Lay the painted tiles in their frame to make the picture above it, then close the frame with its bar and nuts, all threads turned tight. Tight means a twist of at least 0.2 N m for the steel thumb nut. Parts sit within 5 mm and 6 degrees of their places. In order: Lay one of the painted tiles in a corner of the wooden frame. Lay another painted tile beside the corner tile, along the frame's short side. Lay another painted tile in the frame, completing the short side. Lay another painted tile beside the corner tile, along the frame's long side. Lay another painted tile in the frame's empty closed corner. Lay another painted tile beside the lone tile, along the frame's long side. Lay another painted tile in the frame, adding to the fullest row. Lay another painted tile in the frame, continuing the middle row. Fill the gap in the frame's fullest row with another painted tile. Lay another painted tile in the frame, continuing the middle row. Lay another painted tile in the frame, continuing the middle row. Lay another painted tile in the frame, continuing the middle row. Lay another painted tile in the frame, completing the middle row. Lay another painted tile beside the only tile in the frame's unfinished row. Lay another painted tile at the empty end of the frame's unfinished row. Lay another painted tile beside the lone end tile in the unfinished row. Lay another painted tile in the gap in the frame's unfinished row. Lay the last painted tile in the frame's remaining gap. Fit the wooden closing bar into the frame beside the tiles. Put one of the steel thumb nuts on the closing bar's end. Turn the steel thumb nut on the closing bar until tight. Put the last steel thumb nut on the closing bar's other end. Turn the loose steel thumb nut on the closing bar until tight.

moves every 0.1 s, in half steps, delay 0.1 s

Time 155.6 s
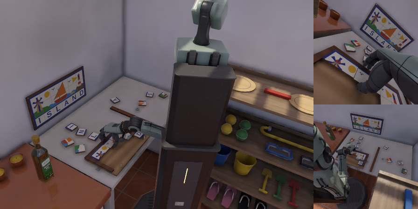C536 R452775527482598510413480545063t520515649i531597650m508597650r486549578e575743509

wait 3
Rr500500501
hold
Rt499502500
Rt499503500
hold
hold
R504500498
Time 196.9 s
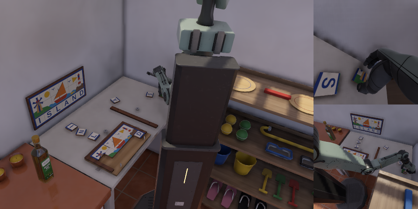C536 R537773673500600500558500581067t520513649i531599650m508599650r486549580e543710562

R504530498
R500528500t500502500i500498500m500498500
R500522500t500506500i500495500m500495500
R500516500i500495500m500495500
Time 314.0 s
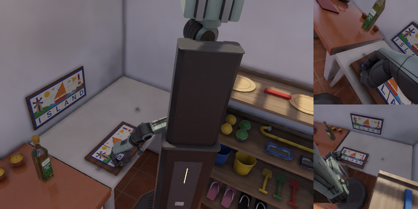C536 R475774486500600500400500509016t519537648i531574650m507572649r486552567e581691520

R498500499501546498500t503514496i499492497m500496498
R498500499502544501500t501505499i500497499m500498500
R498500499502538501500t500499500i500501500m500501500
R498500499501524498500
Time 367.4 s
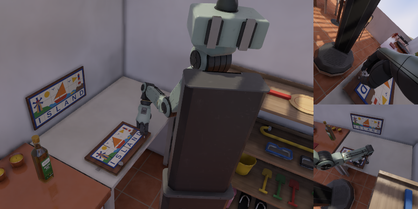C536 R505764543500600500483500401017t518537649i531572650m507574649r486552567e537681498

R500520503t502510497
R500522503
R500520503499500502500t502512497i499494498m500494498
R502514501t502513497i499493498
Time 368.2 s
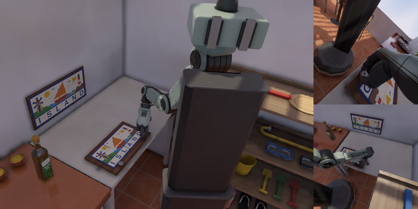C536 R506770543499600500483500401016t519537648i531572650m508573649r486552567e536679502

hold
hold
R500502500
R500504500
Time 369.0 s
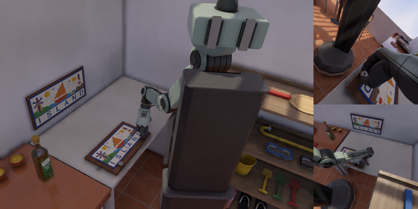C536 R506772543499600500483500401017t519537649i530572650m508573649r486552567e536678503

hold
hold
R500502500t502513497i499493498
R500506500t502512497
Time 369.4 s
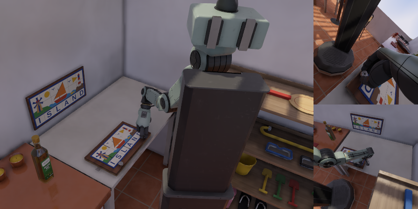C536 R506772543499600500483500401017t519537649i530572650m508573649r486552567e536678503

R500506500
R500506500
R500504500
R500504500500504500500
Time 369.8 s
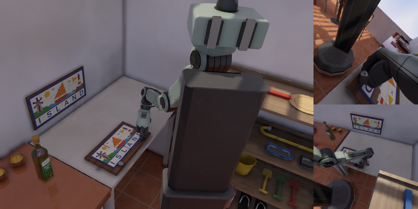C536 R506773543499600500483500401017t519537649i531572650m508574649r486552567e535678504

R500502500500520500500
R502500501500540500500m500494498
R503500500500564500500
R501502498500584500500t502512497
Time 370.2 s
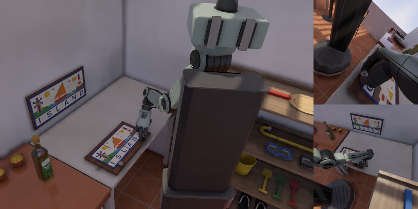C536 R505774543500600500468500405017t519537649i531572650m508574649r486552567e538679502

R501502498500592500500t502514496i498492497m500493497
R501500498500592500500t503516495i498491497m500492497
R500502500500590500500t503517495
R500502500502590501500
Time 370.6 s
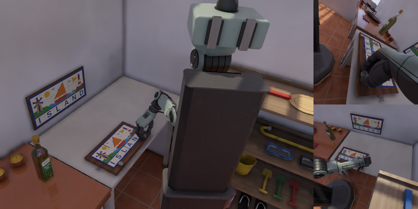C536 R506774543500600499416500446016t518538649i531572650m508574649r486552567e548688486

R498500499502588501500t503516495
R498500499503584500500
R500500500503578500500
R500500500502572501500
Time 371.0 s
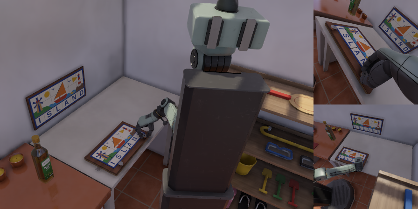C536 R505774543500600499400500509016t519537649i531572650m508573649r486552567e554694465

R500500500500566500500
R498500499501560498500
R498500499503552500500
R500500500502546501500
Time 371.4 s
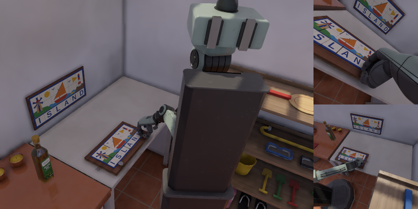C536 R505774543500600499418501557016t519537649i531572650m508573649r486552567e557695451

R500500500500544500500
R500500500501542498500
R500500500501538498500
R500500500500536500500
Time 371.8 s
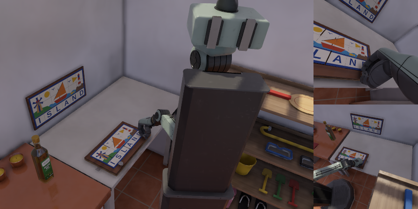C536 R505774543500600500442500581016t519537649i531572650m508573649r486552567e560695445

R499500502500536500500
R499500502500536500500
R500500500500538500500
R499500502500540500500
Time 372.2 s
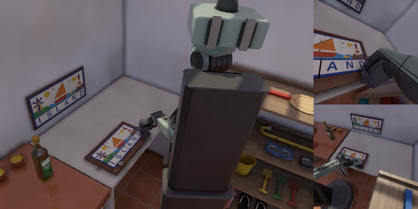C536 R505774543500600500466500594016t519537649i531572650m508573649r486552567e561695444

R499500502500542500500
R500500500500544500500
R500502500498548499500
R499500502498554499500
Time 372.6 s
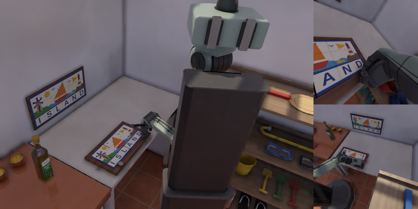C536 R505774543499600500497500600016t519537649i530572650m508573649r486552567e561695446

R499500502500560500500
R499500502500564500500
R499500502498570499500
R499500502498576499500
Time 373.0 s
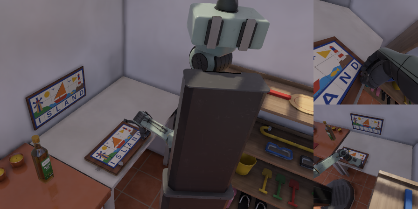C536 R505774543499600501541500591016t519537649i530572650m508573649r486552567e555695453

R499500502498582499500
R499500502497584500500
R499500502497586500500
R500500503497588500500
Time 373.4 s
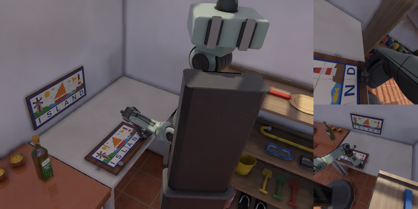C536 R505774543500600501586500551016t519537649i530572650m508573649r486552567e541693466

R500500503497588500500
R500500503497588500500
R500500503497588500500
R500500503496586502500t503513497i499493498m500494498
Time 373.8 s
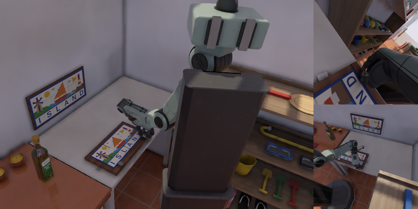C536 R505774543500600501599500487016t518537648i530572650m508573649r486552567e528685483

R502500501497570503500t501504499i500498499m500498499
R502500501499552502500t500499500i500501500m500501500
R500500500499528502500
R499500502497510503500t501500500i500501500
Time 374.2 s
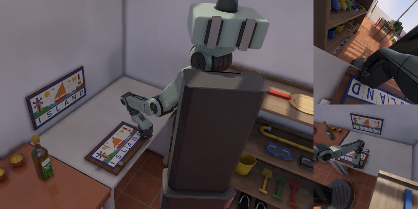C536 R506774544501600501579500439018t517536649i531572650m508574650r486552567e523678497

Rt501499500i500501500m500500499
Rt501497500i500503500m500503500
Rt501495500i499505500m500504500
R500500500t500497500i499505500m500504500
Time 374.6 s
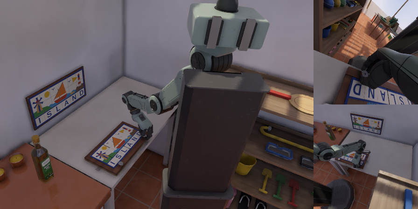C536 R505774544500600500576500435022t518534649i531574650m508576649r486552567e523677498

R500500500500492500500t500499500i500503500m500502500r500499502
R500500497500474500500r500498506
R498498496500454500500t501501500
R500500497500432500500i500501500r500499507
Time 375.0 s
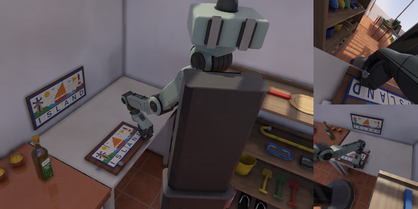C536 R505774544500600500582500443029t519532649i530579650m508580650r486551569e523678496

R501500498500418500500r500499506
R501500498502414501500r500499506
R500500500503414500500
R501502498503414500500
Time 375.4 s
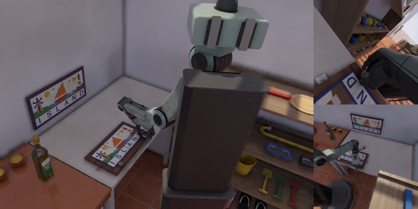C536 R505774543499600499600501497028t519532649i530580650m508580650r486549578e529686481

R498502499502414501500
R500500500502414501500
R500500500502414501500
R501502498502418501500
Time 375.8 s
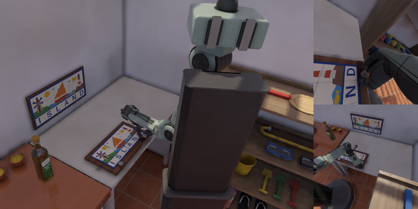C536 R505774543500600499581501559028t519532649i530580650m508580650r486549579e543693465

R501502498503422503500
R500500500503428503500
R500500500502436501500
R500500500502442501500
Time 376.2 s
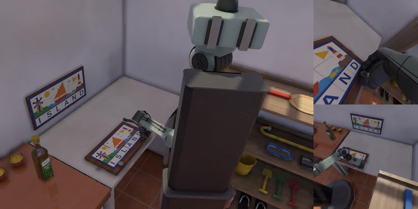C536 R505774543500600499533501594028t519532649i530580650m508580650r486549579e556695453

R500500500502446501500
R500500500500450503500
R502500501500456503500
R502500501502460501500
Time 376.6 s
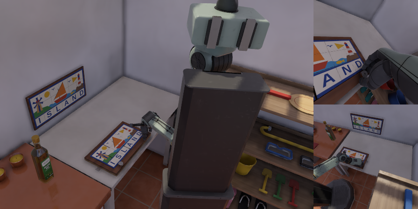C536 R505774543501600499492501600028t519532649i530580650m508580650r486549579e561695446

R500502500502462501500
R500500500502462501500
R500500500500464500500
R500500500500464500500
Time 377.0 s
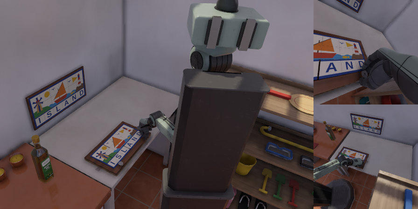C536 R505774543500600500462500593028t519532649i530580650m508580650r486549579e561695444

R500500500499462502500
R502500501499462502500
R502500501500460500500
R501500498500456500500
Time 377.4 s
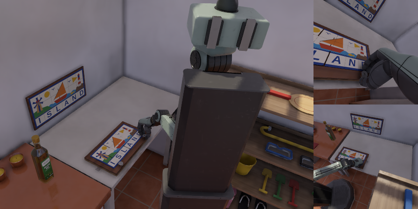C536 R505774543499600500438500578028t519532649i530580650m508580650r486549579e559695446

R500500500500452500500
R500500500500448500500
R502500501500442500500
R502500501500434500500
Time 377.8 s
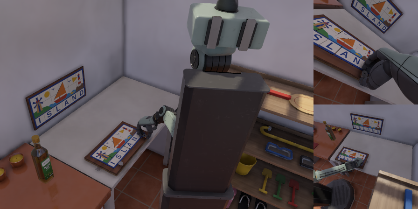C536 R505774543500600500414500551028t519532649i530580650m508580650r486549579e557695452

R500500500498428499500
R502500501498424499500
R502500501498418499500
R500500500498414499500
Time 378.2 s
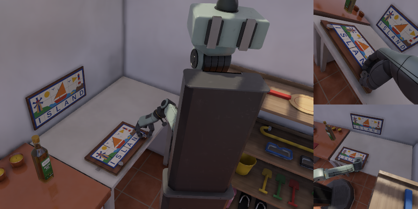C536 R505774543500600500400500499028t519532649i530580650m508580650r486549579e553694467

R499500502498410499500
R500500503498408499500
R500500500498408499500
R500500500500408497500
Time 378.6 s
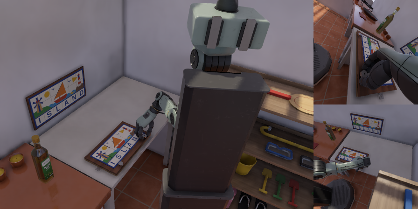C536 R505774544499600500423499437028t519532649i530580650m508580650r486549579e547687489

R500498500500416497500t500503500i500498500m501498500
R500498500500434497500t500505500i500495500m501496500
R501500498500454497500t500505500m500496500
R501500498500478497500t500504500i500495500m500495500
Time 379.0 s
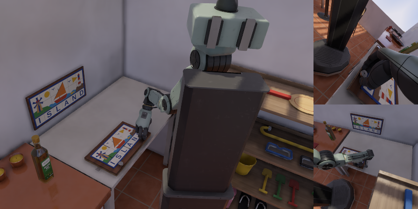C536 R505774544499600500473500404024t519535649i530578650m508578650r486549579e537679503

Rt500499500i500495500m500495500
Rt500502500i500499500m500499500
Rt501510498i499497499m500498499r500500499
R502500501500508500500t501517495i499494497m499495497r500500496
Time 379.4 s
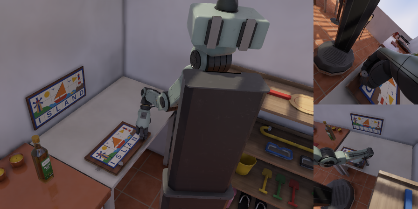C536 R505774543500600500483500402021t519535649i531574651m508574650r486549579e535677504

R500500500500526500500t502520494i499492497m499493497
R501500498500548500500t502518494r500500496
R501500498500570500500t502518495i499491498m500492497r500500497
R500500497500586500500m500491497r500500497
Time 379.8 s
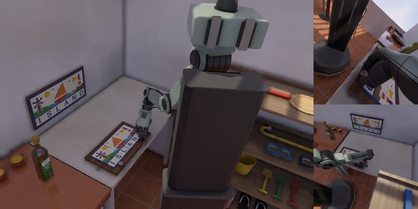C536 R505774544500600500463500407018t519538649i531574650m508575650r486549575e539680501

R500500497500590500500r500501497
R501500498502590501500
R500500500502592501500t503519494r500501497
R498500499502590501500
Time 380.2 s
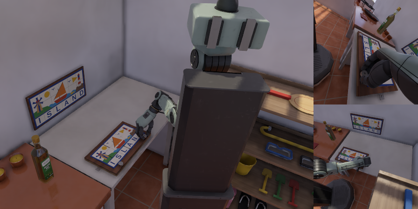C536 R506774543500600500414500450017t519537649i531574650m508574650r486550572e549689485

R498500499502586501500r500501497
R500500500502582501500
R500500500500578500500
R497500500501570498500
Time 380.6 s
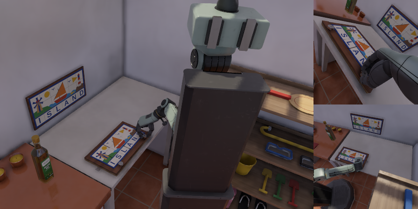C536 R506774543500600499401500513017t519537649i531574650m508574650r486551568e554694464

R497500500503562500500
R500500500503558500500
R499500502503552500500
R497500500503548500500
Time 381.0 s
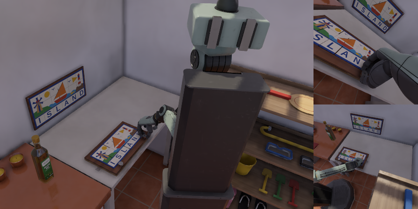C536 R506774543500600499419501559017t519537649i531573650m508574650r486551568e557695450

R499500502500544500500
R499500502500540500500
R499500502501538498500
R499500502501536498500
